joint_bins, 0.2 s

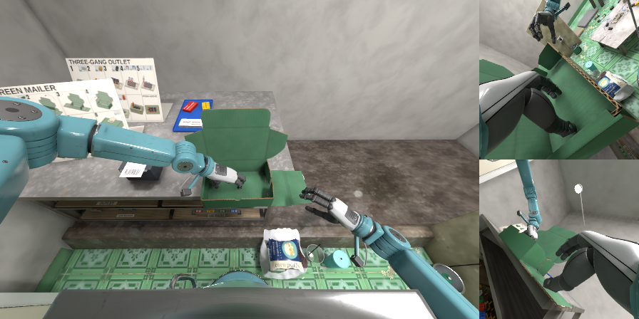R joints -20 39 -2 101 151 -50 -124, 358 -221 901, 55 67 -50, 26 43 86, 55, tips 15 11 125, 21 81 125, 4 82 125. L joints 95 29 -124 101 82 -17 -17, 439 44 868, 18 -1 -98, -3 100 -2, 70, tips 14 -3 124, 21 -87 126, 4 -89 125. Torso joints 342. Base. Head 0 50. Camera 131 0 1393, 64 0 -77, 0 -100 0

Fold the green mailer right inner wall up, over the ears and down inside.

120 73 157 92 123 78 106 147 128 128 128 128 128 128 128 128 128 128 128 128 128 128 128 128 186 128 128 128 128 127 128 128 128 128 128 128 128 128 128 128
